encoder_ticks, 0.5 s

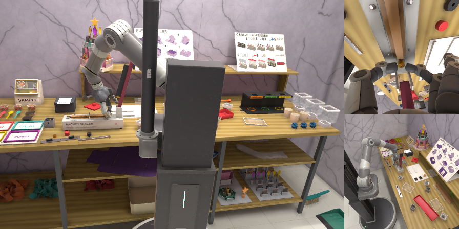R joints -74 47 -32 92 -12 64 30, 470 384 89, 15 -31 -94, 99 1 15, 17, tips 0 -21 158, 30 110 168, 0 19 161, -30 110 168. Torso joints 734. Base. Camera -1008 150 739, 91 -8 -40, -6 -100 7
1204,2584,1688,3097,1914,2771,2389,17,0,-21,158,30,110,168,0,19,161,-30,110,168,734,0,0,2048

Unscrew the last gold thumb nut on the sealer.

1238,2663,1629,2978,1994,2985,2598,16,0,-20,158,30,124,157,0,19,160,-30,124,158,733,0,0,2048
